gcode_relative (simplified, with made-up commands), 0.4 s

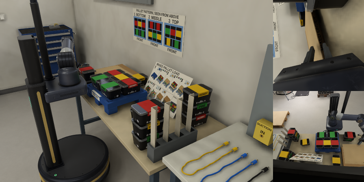R 382 434 55, 75 -55 -37, -45 -2 -89, 31. Base. Camera -224 -1558 841, 43 79 -44, 88 -48 -2

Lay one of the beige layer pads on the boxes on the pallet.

G91 G1 X7.3 Y0.4 Z-4.0 A0.0 B0.2 C0.0 S0.4
